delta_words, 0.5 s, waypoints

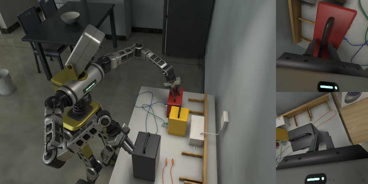R -59 911 623, 53 82 -21, -37 0 -93, 21. L 245 1096 1227, 34 94 -2, -92 34 21, 39. Base. Camera 1274, -2 66 75, 100 3 0

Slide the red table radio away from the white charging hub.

L right 12 up 10 away 10 close 39 B500500500
